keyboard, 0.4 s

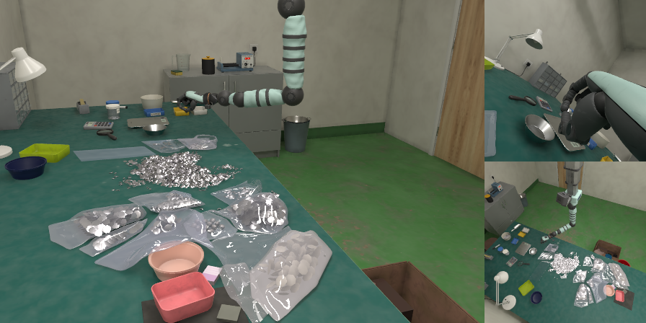R -299 510 2022, -68 70 21, -67 -71 21, 0, tips 15 39 109, 21 52 110, 5 44 65, -12 42 58, -28 39 52. Base. Camera 661, 0 36 93, 100 -1 0

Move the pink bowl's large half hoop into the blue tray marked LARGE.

B 0 -122 0.1
